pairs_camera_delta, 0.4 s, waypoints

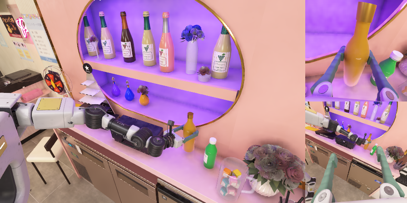R -154 315 326, 22 -36 91, 89 -31 -34, 124. L 208 158 940, 77 -20 60, 63 39 -67, 63. Camera 843, -7 -83 -55

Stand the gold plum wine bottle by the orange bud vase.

R: position x=-3 y=+0 z=-1 rotation rx=+0.0 ry=+0.1 rz=-0.1 | L: position x=-132 y=-99 z=-12 rotation rx=+3.5 ry=-6.1 rz=-7.7 grip=-9
